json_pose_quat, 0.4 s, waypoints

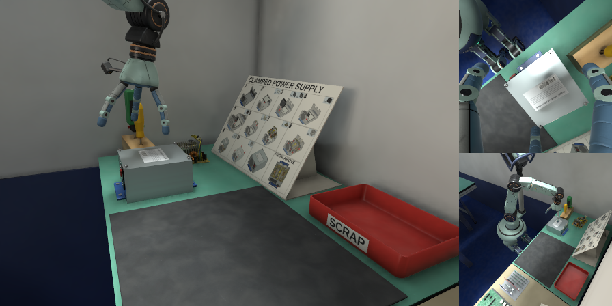R 328 229 170, -20 0 -98, 90 40 -18, 142, tips 0 -82 147, 71 41 146, -71 41 146. Base. Camera 247 -522 330, 39 87 -31, 91 -41 1
{"arm": {"position": [0.328, 0.229, 0.170], "rotation": [0.082, -0.547, -0.831, 0.054], "gripper": 0.142, "thumb": [0.000, -0.082, 0.147], "index": [0.071, 0.041, 0.146], "middle": [-0.071, 0.041, 0.146]}, "base": [0.000, 0.000, 0.000]}

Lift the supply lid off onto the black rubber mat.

{"arm": {"position": [0.323, 0.220, 0.122], "rotation": [0.081, -0.695, -0.710, 0.078], "thumb": [0.000, -0.081, 0.146], "middle": [-0.071, 0.041, 0.147]}}
